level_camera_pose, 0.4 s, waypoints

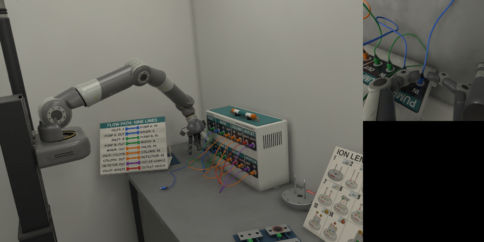R 67 608 1707, 31 93 -20, -48 34 81, 13, tips 0 -19 158, 30 123 158, 0 17 160, -30 121 160. Base. Camera 689, -3 25 97, 99 11 0
R517652677531593480452534581013t500500500i500500500m500500500r500500500 B500500500

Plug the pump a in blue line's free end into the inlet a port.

R515651677531593480452534581013t500500499i500502499r500504496
